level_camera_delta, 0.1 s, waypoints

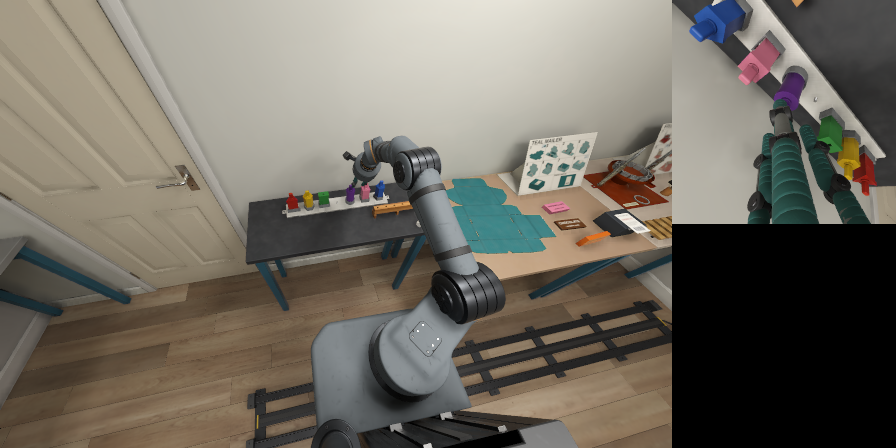R 101 690 781, -10 87 48, 17 49 -86, 36. Base. Head -9 52. Camera 883, 0 79 61, 100 0 0

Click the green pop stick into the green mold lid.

R600500501503501501500 B500500500 E497498
